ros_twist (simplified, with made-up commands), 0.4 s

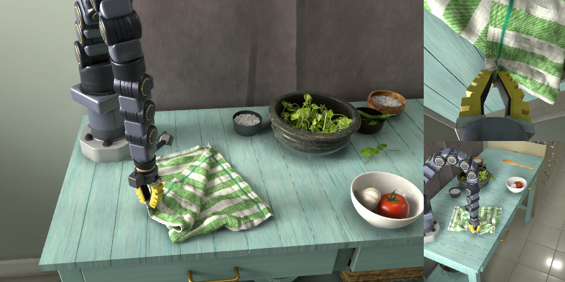R 264 -107 37, 0 1 -100, 98 18 1, 0. Camera 792 -529 669, -52 62 -58, 77 64 0

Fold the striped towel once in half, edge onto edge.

twist: {linear: {x: 0.149, y: 0.114, z: 0.127}, angular: {x: 0.00, y: -0.01, z: 0.70}}
gripper: {position: 0.000}
